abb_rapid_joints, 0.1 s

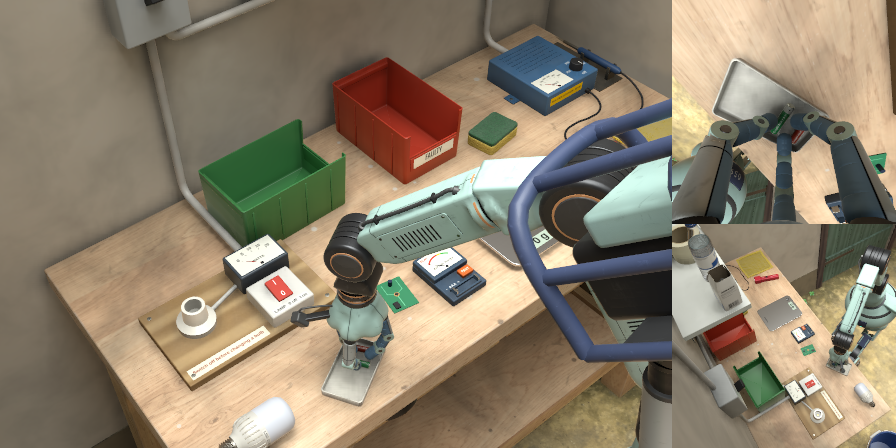R joints -17 14 105 -4 51 89, 423 132 907, -1 0 -100, 34 -94 0, 18, tips 0 -17 146, 14 9 146, -14 9 146. Torso joints 176. Camera -94 764 2022, 47 -53 -71, -78 -63 -4
MoveAbsJ [-17.2,13.9,104.7,-4.1,51.4,89.4], vmax, fine, tool0;
g_MoveTo 17.5;
Set_thumb [0.0,-16.9,146.4];
Set_index [14.3,8.6,146.5];
Set_middle [-14.3,8.6,146.4];
Set_torso [176.1];

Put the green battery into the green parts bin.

MoveAbsJ [-17.2,14.3,105.0,-4.1,50.7,89.5], vmax, fine, tool0;
g_MoveTo 18.0;
Set_thumb [0.0,-17.0,146.4];
Set_index [14.5,8.9,146.6];
Set_middle [-14.5,8.9,146.6];
